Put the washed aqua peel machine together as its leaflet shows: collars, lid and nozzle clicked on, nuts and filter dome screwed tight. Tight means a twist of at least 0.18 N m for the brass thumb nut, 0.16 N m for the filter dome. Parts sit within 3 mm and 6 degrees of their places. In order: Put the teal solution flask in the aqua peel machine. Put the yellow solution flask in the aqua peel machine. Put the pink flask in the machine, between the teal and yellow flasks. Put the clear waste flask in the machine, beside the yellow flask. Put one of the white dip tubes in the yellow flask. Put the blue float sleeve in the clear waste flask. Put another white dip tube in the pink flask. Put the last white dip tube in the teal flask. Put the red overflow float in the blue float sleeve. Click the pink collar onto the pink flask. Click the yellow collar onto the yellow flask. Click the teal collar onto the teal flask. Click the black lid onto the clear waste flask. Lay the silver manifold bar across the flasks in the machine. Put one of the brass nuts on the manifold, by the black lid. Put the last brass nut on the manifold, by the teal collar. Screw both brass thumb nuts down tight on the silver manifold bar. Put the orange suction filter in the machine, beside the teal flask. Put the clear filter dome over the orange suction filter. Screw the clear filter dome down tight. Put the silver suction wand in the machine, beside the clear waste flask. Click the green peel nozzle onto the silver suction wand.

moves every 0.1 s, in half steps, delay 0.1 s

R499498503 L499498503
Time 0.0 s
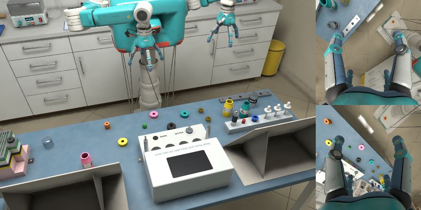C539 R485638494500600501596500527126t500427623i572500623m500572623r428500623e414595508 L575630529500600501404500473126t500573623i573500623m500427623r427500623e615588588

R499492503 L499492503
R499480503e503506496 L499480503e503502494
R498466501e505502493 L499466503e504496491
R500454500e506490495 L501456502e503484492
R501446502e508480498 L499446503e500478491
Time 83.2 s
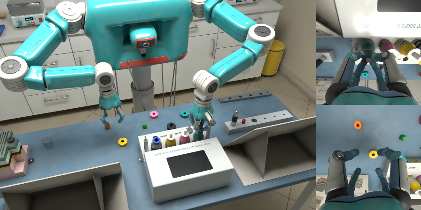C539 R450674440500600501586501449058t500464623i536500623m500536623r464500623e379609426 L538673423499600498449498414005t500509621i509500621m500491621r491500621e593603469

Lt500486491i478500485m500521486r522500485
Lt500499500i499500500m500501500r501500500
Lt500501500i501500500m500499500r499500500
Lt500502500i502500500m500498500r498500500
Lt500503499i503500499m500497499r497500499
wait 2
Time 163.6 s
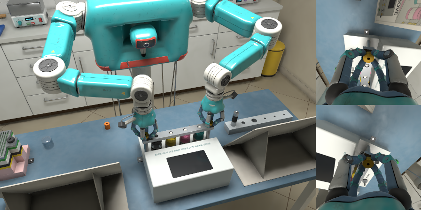C539 R486667410499600501517499599022t500482623i518500623m500517623r483500624e414606419 L547667426500600501589501454022t500518624i517500623m500483623r482500623e599599473

R499496503500608500500t500529479i462500467m500463468r539500465 L498496501498608501500t500477485i469500477m500529479r531500477
R499494503498612501500t500526482i465500472m500466472r536500470 L496494502498612501500t500480488i472500481m500526483r527500482
R499494503498612501500t500521487i472500480m500472480r530500478 L496494502498612501500t500478485i469500476m500529479r530500478
R499494503500612500500i471500479m500471479r531500477e497510504 L496494502500612500500t500475482i466500472m500532475r533500473
R499494503499612498500t500520487i472500481m500473481r529500479 L496494502500612500500t500473479i463500467m500535470r536500469
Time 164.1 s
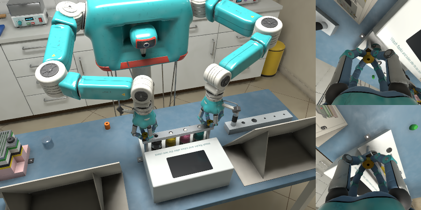C539 R486668410499600501587500549017t500484621i515500621m500515621r485500622e414610420 L547667426500600501521501402018t500516622i516500621m500485621r484500621e599597473

R499494503500612500500 L496494502498614501500t500473480
R499494503500612500500 L497494504498614501500
R499494503500612500500 L496494502500612500500
R499494503500614500500 L496494502500612500500e498486496
R499494503500612500500 L497492504498612501500
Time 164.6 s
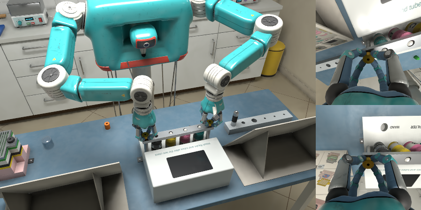C539 R486668410499600501579501439018t500484621i516500621m500515621r484500622e414615422 L547667426500600501418501443017t500515621i515500621m500485621r485500621e599596472

R499494503498612501500 L497492504498612501500
R499494503498612501500m500473482e504516507 L496494502500612500500
R499494503500612500500 L496494502500612500500
R499494503499612498500i472499481 L497492504500612500500
R499494503498612501500t500522486i471499479m500471479r531499476 L497492504500614500500
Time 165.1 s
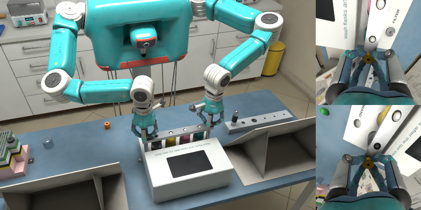C539 R486668410499600502485501401018t500484621i516500621m500515621r484500622e415621424 L547667426500600500410500544017t500515621i515500621m500485621r485500621e599593472

R499494503498612501500t500521487i471499480m500472481r530499478e505508504 L497494504500612500500
R499494503500612500500i472499481m500473482r530499479e501502502 L497494504500612500500
R499494503499612498500t500523485i469499477m500469478r533499475 L497492504500612500500
R501494502498602501500t500520488i472499481m500473482r530499479 L497492504500602500500
R501494502498584501500t500522486i471499479m500471479r531499476 L497494504500584500500
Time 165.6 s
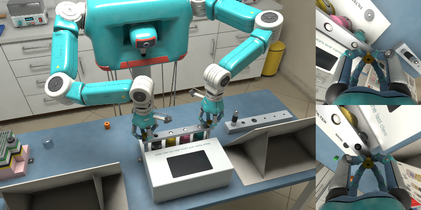C539 R486668410500600501406500466018t500484621i515500621m500515621r484500622e416625426 L547667426500600500495500600017t500515621i515500621m500485621r484500621e598592472

R500494500499556498500i471499479r531499476e515536524 L497494504500556500500
R500494500499526498500t500524484i467499475m500467475r535499472 L497492504500526500500
Rt500527480i465499470m500464470r537499467
Rt500528479i463499468m500463468r538499465
Ri464499468r538499465
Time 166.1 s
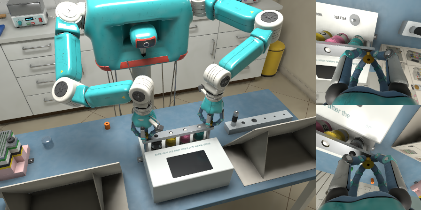C539 R486668410499600502400499510017t500484621i515500621m500515621r484500622e418632430 L547667426500600500539500592017t500515621i515500621m500485621r484500621e598592472

R500494500500494500500t500515491i478499487m500478487r523499486 L497492504500494500500t500485491i478500486m500520488r521500487
R500494500500486500500t500499500i499500500m500499500r501500500 L497492504500488500500t500499500i499500500m500501500r501500500
R498494501498466501500t500498500i501500500m500501500r499500500 L497494504500468500500t500501500i501500500m500499500r499500500
R499494503497436499500t500498500i502500500m500502500r498500500 L499494503500436500500t500502500i502500500m500498500r498500500
R501496502500410500500t500497499i503500499m500503499r498500499 L499496503501410502500t500503499i503500499m500497499r498500499
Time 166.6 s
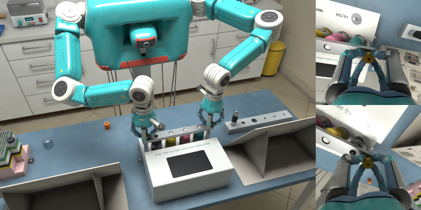C539 R486668410499600501400499497021t500482622i517500622m500517622r482500623e418631430 L547667426500600500528500596021t500517622i517500622m500483622r482500622e598592472

R499498503502392499500t500492501i508500500m500508500r492500500e486458473 L499496503500392500500t500507500i508500500m500493500r494500500
R499498503502384499500t500492501i509500501m500510500r490500500 L501498502500384500500t500509501i509500501m500491501r492500500e500502500
R498496501500384500500m500508501r492500500 L499498503500382500500t500506502m500492502r493500501
R499498503500384500500m500504501r496500500 L501496502500382500500t500503501i504500501m500496501r496500501
R500498504500382500500t500499501e495470487 L499498503500382500500m500498501
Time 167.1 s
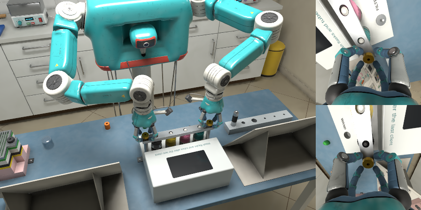C539 R486667409499600501447501415039t500474622i525500623m500527622r473500623e415622424 L547667426500600500434499576039t500526623i525500622m500474622r474500622e599593472

R499496503500382500500 L499498503500382500500i502500501
R498496501500382500500 L499498503500382500500
R499498503500382500500 L501496502500382500500
R499496503500382500500 L501496502500382500500
R499498503500382500500 L499498503500382500500e500502500
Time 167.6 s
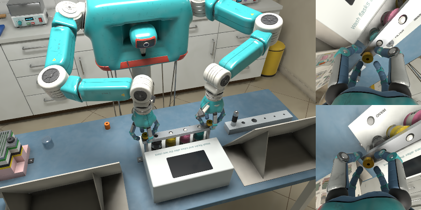C539 R486668410499600501554501416042t500473623i527500623m500528623r472500623e414615422 L547667426499600500404500474042t500527623i527500623m500472623r472500623e599595473

R501498502500382500500 L499498503500382500500
R498496501500382500500 L498496501500382500500
R498496501500382500500 L499496503500382500500
R499498503500382500500 L499498503502382499500
R501496502500384500500 L500498500502384499500
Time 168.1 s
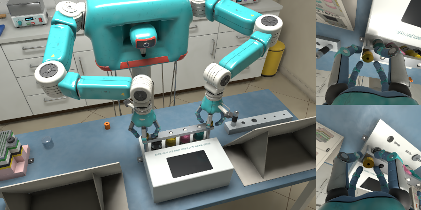C539 R485668410500600501599500512042t500473623i527500623m500528623r472500623e413610420 L547667426499600500482500402042t500527623i528500623m500472623r472500623e599596473

R501496502500382500500 L500498500500382500500
R499498503500382500500 L499498503500382500500
R499496503500388500500t500509499i492500500m500492500r507500500 L499496503500390500500t500492500i491500500m500508500r508500500
R499496503500400500500t500513499i489500500m500488500r511500500 L499496503500402500500t500489500i488500500m500512500r511500500e501504502
R499498503500446500500t500511500i488500500m500488500r511500500 L499498503500444500500t500489500i488500500m500512500r512500500
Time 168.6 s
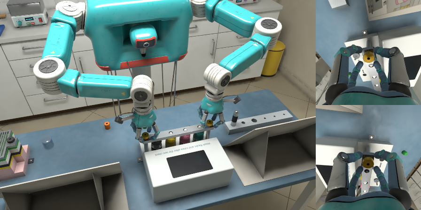C539 R486667410499600501534499594038t500475623i526500623m500527623r473500623e414606419 L547667426499600501579501439039t500525623i526500623m500474623r474500623e599599474

R498498501500510500500t500504500i495500500m500494500r507500500 L499498503500508500500t500496498i492500497m500507497r507500497
R499498503500562500500t500498500m500496500r505500500 L499498503500562500500t500487492i481500488m500518489r519500489
R499498503500594500500t500507497i490500496m500490496r508500497 L499496503500596500500t500477484i469500476m500530477r531500477
R499498503500608500500t500519489i474500484m500474484r523500485 L498494501500610500500t500478486i470500478m500528480r530500479
R499498503500612500500t500529481i463500471m500464471r535500472 L498494501500612500500t500480488i473500481m500525483r527500481
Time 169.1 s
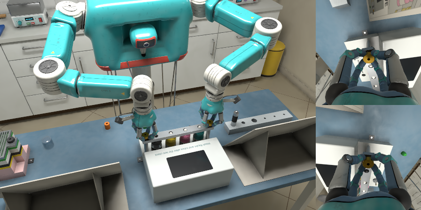C539 R486667410500600501550499587022t500482623i517500624m500517624r482500623e414607419 L547667426499600501568501426019t500517622i515500622m500485621r484500621e599599473

R499496503500614500500t500528480i463500469m500463469r535500471 L496492502498612501500
R499496503500614500500i464500470 L496492502498612501500
R501496502498612501500t500527481r535500472 L496494502498612501500t500478486i469500477m500529479r530500478e497482495
R499494503498612501500i463500469m500463468r535500471 L496494502498612501500t500475482i466500472m500532474r533500473
R499494503500612500500t500528480i463500468r536500470e502512504 L496492502498612501500t500473480i463500468m500535470r536500469
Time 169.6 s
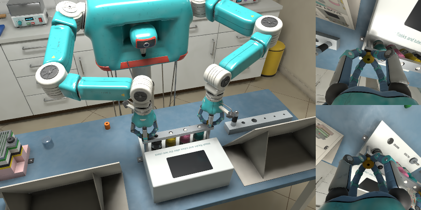C539 R486668410499600501600501498017t500485622i515500622m500515622r484500622e414612421 L547667426500600501468501405018t500516621i516500621m500485621r484500621e599596473

R499496503500612500500 L496492502500612500500
R499494503500612500500 L496492502500612500500
R499494503500612500500 L496492502500614500500
R498494501498612501500 L496492502498612501500
R498494501498612501500 L496492502498612501500
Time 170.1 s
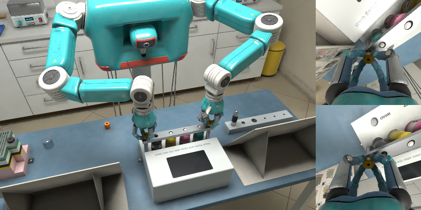C539 R486668410499600502556502417017t500485622i515500622m500515622r484500622e414617422 L547668426500600501404500471018t500516621i515500621m500485621r484500621e599594472

R498494501498612501500 L497492504500612500500
R498494501497612499500 L497492504500612500500
R498494501499612498500e503520510 L497492504500612500500
R499494503500612500500e502506504 L497492504500614500500
R499494503500612500500e503502501 L497492504500612500500
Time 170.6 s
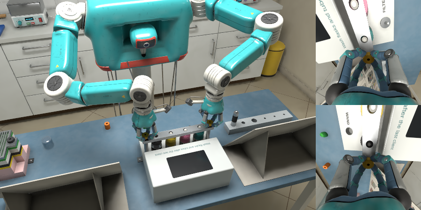C539 R486668410500600501445501416017t500485622i515500622m500515622r484500622e415624425 L547668425500600500436500577018t500516621i515500621m500485621r484500621e599593472

R499494503498612501500 L497492504500612500500
R499494503498602501500 L497492504500602500500
R499494503500584500500 L497492504500584500500
R498494501500556500500e516536523 L497492504500556500500
R498494501500526500500 L497492504500526500500
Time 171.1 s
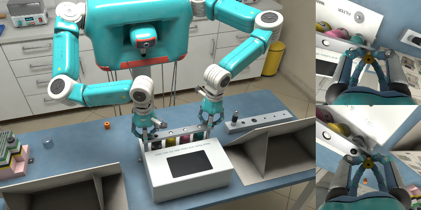C539 R486668410499600501400499498017t500485622i515500622m500515622r484500622e417628428 L547668425500600501528500596018t500516621i515500621m500485621r484500621e598592472

hold
hold
R499494503498492501500t500522486i470500478m500469478r530500479 L497492504500492500500t500479487i470501478m500528480r530501479
R499494503498478501500t500508496i488500494m500488494r511500494 L497492504500478500500t500492496i488500494m500511494r512500494
R498494501500450500500t500499500i501500500m500501500r499500500 L497492504500450500500t500501500i501500500m500499500r499500500
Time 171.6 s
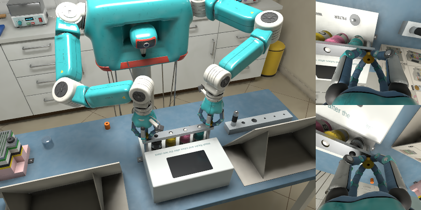C539 R486668410499600501400499508018t500485622i515500622m500516622r484500622e418632430 L547668425500600501537499593018t500516621i515500621m500485621r484500621e598592472

R499494503500424500500t500498500i502500500m500502500r498500500 L497494504500422500500t500502500i502500500m500498500r498500500
R499496503500402500500t500497500i503500500m500503500r498500500 L499494503500400500500t500503500i503500500m500498500r498500500e500498500
R499498503502388499500t500497500i503500500m500503500r497500500e484454474 L499496503500388500500t500504500i504500500m500497500r498500500
R499498503502382499500t500491500i510500500m500510500r491500500 L501498502500382500500t500507501i508500501m500492501r493500500
R499498503500382500500i510500500r491500500 L500498504500382500500t500506501i508500501m500490501r492500500
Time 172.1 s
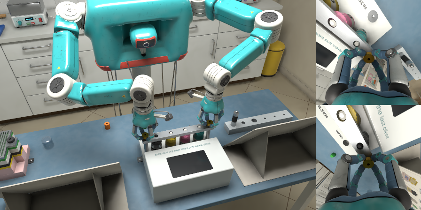C539 R486668410499600501422500437026t500480623i519500623m500520623r480500623e416624426 L547667425500600500463499593026t500520622i519500622m500481622r479500622e598592472

R499498503500382500500i507500500r494500500e493472486 L500496504500382500500t500505501m500493501r494500501
R499496503502382499500m500502500 L501498502500382500500i504500501
R499496503502382499500 L500498500500382500500
R499498503500382500500 L498498501500382500500
R499498503500384500500 L499498503500382500500i501500500e501504502
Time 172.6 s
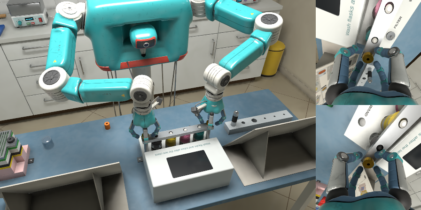C539 R486668410500600501524501403041t500473623i528500623m500528623r472500623e414617422 L547667426499600500400499507041t500527623i527500623m500473623r472500623e599594472

R499496503500384500500 L499496503500382500500
R501496502500382500500 L501496502500382500500
R501498502500382500500 L501498502500382500500
R498498501500382500500 L499498503500382500500
R498496501500382500500 L499498503502382499500
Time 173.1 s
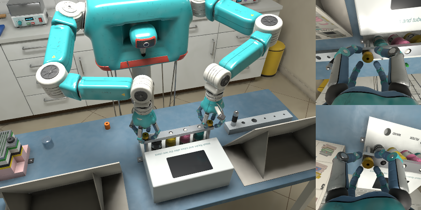C539 R486668410499600501598501479041t500473623i528500623m500527623r472500623e414611420 L547667426500600500451500413041t500527623i528500623m500472623r472500623e599596473

R499496503500382500500 L499496503502382499500e500502500
R501496502502382499500 L499498503500384500500
R499498503500382500500 L499498503500382500500
R499496503499384498500t500503500i497500500m500496500r503500500 L501496502500384500500t500496500i495500500m500503500r504500500
R499496503500396500500t500511500i489500500m500488500r511500500 L498496501499396498500t500489500i488500500m500511500r512500500
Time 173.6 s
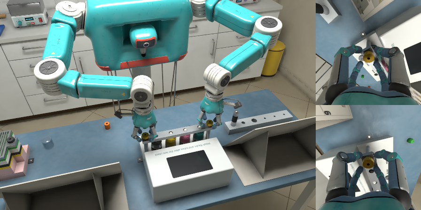C539 R486668410499600501562500579041t500473623i528500623m500527623r472500623e414607419 L547667426499600501557501418041t500527623i528500623m500472623r472500623e599598473

R499498503500418500500t500511500i489500500m500488500 L498496501500416500500t500489500i488500500r512500500
R501498502500476500500i490500500m500494500r510500500 L499498503500476500500t500495500i494500499m500510500r506500499
R501496502500538500500t500499500i495500500m500495500r505500500 L499498503500540500500t500501499i497500499m500505500r505500499
R499498503500582500500t500506497i492500496m500490495r508500496 L499498503500582500500t500493497i490500496m500507497r509500496
R499498503500604500500t500519490i474500484m500473483r524500485 L499498503500602500500t500480489i473500484m500523485r526500484
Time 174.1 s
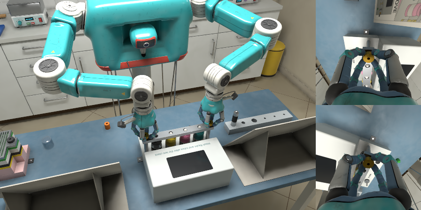C539 R486668410499600501524499597024t500481624i519500624m500518624r482500624e414606419 L547667426500600501585501448024t500520624i519500624m500483623r482500623e599599474

R498498501500610500500t500529480i463500469m500463468r536500470 L501496502500610500500t500470481i461500469m500535471r537500470
R498496501500612500500t500531477i462500465m500461464r539500465 L498496501500612500500t500469477i459500463m500537466r540500464
R498494501498612501500 L498496501498612501500e497484495
R499494503498612501500t500529478i463500467r538500467 L498494501498612501500r539500465
R499494503500612500500e500512504 L498494501500612500500t500471478
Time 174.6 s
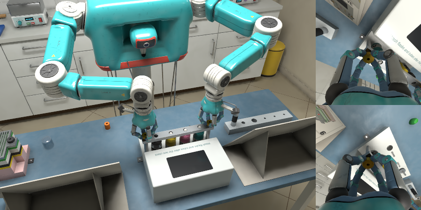C539 R486668410499600501595500530017t500484622i515500622m500515622r484500622e414611420 L547667426500600501500501400017t500516622i516500622m500485621r485500622e599597473

R498494501500612500500 L496494502500612500500t500475483i465500472m500532475r534500474
R499494503500612500500 L496494502498612501500t500476484i465500473m500531476r533500475
R499494503500612500500 L496494502498614501500t500473481i462500468m500534471r536500470
R499494503500612500500 L496494502500614500500t500471478i460500463m500537467r539500465
R499494503500612500500 L496494502500612500500
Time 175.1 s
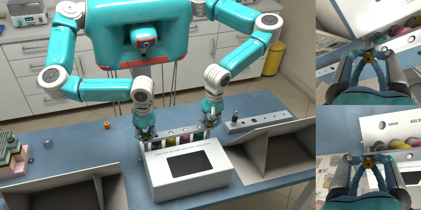C539 R486668410499600501572501431017t500484622i515500622m500515622r484500622e414616422 L547667426500600500412500452018t500516622i516500622m500485621r485500622e599595472

R499494503500612500500e501516506 L496494502500612500500
R499494503498612501500 L496494502500612500500
R499494503498612501500 L496494502501612502500
R499494503499614498500 L496494502501614502500
R499494503499612498500 L497494504498612501500
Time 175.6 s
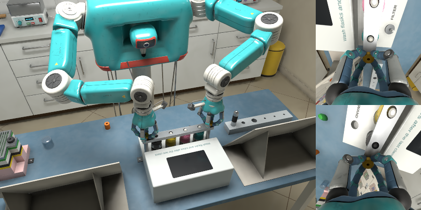C539 R486668409499600501474501403017t500484622i515500622m500515622r484500622e415621424 L547668425500600501415499553017t500516622i515500622m500485621r485500622e599593472

R499494503500612500500 L496494505498612501500
R499494503498612501500e509522513 L497494504500612500500
R501494502498608501500 L497494504500610500500
R501494502500592500500 L497494504500594500500
R501494502500572500500 L497494504500572500500
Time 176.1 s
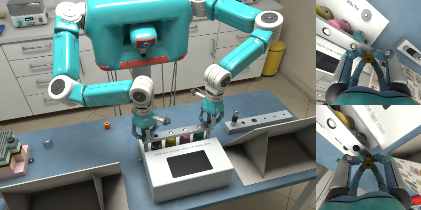C539 R486668410499600501403500475017t500484622i515500622m500515622r484500622e417629428 L547668425499600500505500600017t500516622i515500622m500485621r485500622e598592472

R501494502498542501500 L497494504500540500500
hold
L497494504500502500500
R500494500499498498500
hold
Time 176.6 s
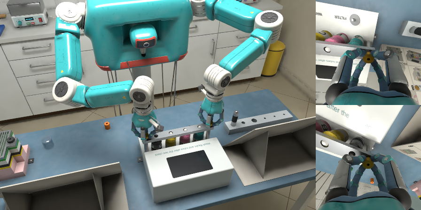C539 R486668410499600501400499510017t500484622i515500622m500515622r484500622e419632430 L547668425499600501538500592017t500516622i515500622m500485621r485500622e598592472

Rt500523485i469499477m500468476r531499477 L497494504500498500500t500477485i467501475m500530477r532501476
R501494502500492500500t500508496i488500494m500488494r512500494 L497494504500492500500t500492496i487500494m500512494r513500494
R501494502500480500500t500499500i501500500m500501500r499500500 L497494504500480500500t500501500i501500500m500499500r499500500e499494498
R501494502500450500500t500498500i502500500m500502500r498500500 L497494504500452500500t500502500i502500500m500498500r498500500
R501494502499422498500t500497500i503500500m500502500r498500500 L498496505500422500500t500502500i503500500m500497500r498500500
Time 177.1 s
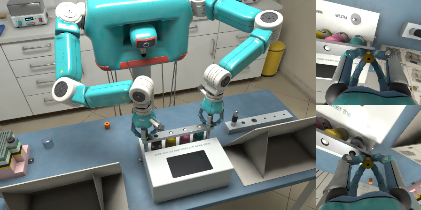C539 R486668410499600502400499503020t500483622i516500622m500516623r483500622e418631430 L547667425500600501533499594020t500518622i517500623m500484622r483500623e598591471

R499496503500400500500t500496500i503500500m500503500r497500500 L500498504500400500500t500503499i503500499m500497499r498500499
R499498503500388500500t500492500i509500500m500509499r492500500 L499498503500388500500t500509500i509500500m500491500r492500499
R499498503500384500500m500510499r491500500e489468483 L499498503500382500500t500507500m500490500r491500499
R498498501500382500500t500495501i507500501m500507501r494500501 L501496502500382500500t500505501i507500501m500492501r493500501
R498498501500382500500m500503501 L501496502500382500500m500497501r497500501
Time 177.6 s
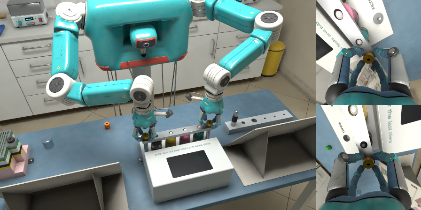C539 R486668410499600501438500422036t500475622i524500622m500525622r475500622e416625426 L547667426499600501443499582037t500526622i524500623m500476622r475500622e598593472

R499498503500382500500 L501498502500382500500
R499496503502382499500 L499498503500382500500i501500500
R499496503502382499500 L499498503500382500500e500500500
R499498503500382500500 L498496501500382500500
R499498503500382500500 L500496500500382500500
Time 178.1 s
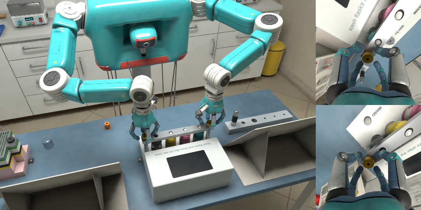C539 R486668410500600501544501410042t500473623i528500623m500528623r472500623e414618423 L547667426499600501401499485042t500527623i527500623m500472623r472500623e599594472

R501496502500382500500 L501498502500382500500
R500496500500382500500 L499498503502382499500
R499496503500382500500 L499496503502382499500
R499498503500382500500e496476493 L499496503500382500500
R499498503500382500500 L499498503499382498500
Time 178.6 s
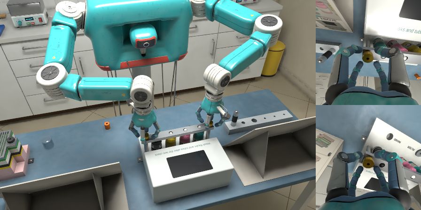C539 R486668410499600501600501501042t500473623i528500623m500528623r472500623e414612421 L547667426500600501471501404042t500527623i528500623m500472623r472500623e599596473

R501496502500382500500 L499498503500382500500
R501496502500382500500 L498498501500382500500
R498498501500384500500t500505500i495500500m500496500r505500500 L501498502500384500500t500496500i496500500m500504500r504500500
R499498503502396499500t500512500i488500500m500488500r513500500 L499496503500396500500t500488500i488500500m500512500r512500500
R499496503502416499500t500512500i488500500m500488500 L499496503500416500500t500488500i488500500r512500500e500500500
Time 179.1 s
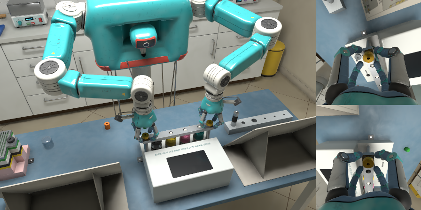C539 R486668410499600501543500590040t500474623i527500623m500527623r473500623e414607419 L547667426499600500573501432040t500527623i527500623m500473623r473500623e599599473

R498496501500476500500t500504499i493500498m500494498r507500498 L498496501500476500500t500496499i494500498m500505498r506500498
R499498503500540500500t500514492i480500489m500481489r520500488 L498498501500540500500t500488493i481500490m500518490r518500490
R499498503500582500500t500522485i470500478m500471479r530500477 L499498503500582500500t500478485i469500477m500530478r530500478
R499496503498602501500t500527480i464500470m500465472r537500469 L499496503500602500500t500471478i463500467m500536469r537500468
R499494503498610501500t500528479i463500468m500464470r537500467e499508503 L499494503500610500500t500477485i469500477m500529479r530500478
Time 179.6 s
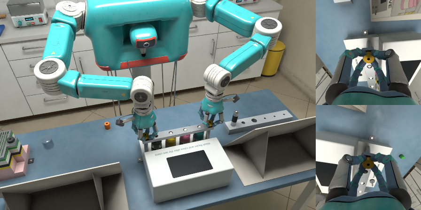C539 R486668410499600502541499591018t500484622i516500622m500516621r484500622e414607419 L547668426500600501575501434019t500517622i516500622m500485621r484500621e599599473

R499494503500612500500i463500468m500464469r538500467 L498494501498612501500t500481488i473500482m500525483r526500482
R499492503500612500500 L498494501498612501500
R499492503498612501500 L496494502498614501500t500479487i471500480m500528481r528500481
R499494503498612501500 L496494502500612500500t500477484i468500475m500531476r531500476
R499492503500612500500 L496494502498612501500t500474482i465500471m500534472r534500472
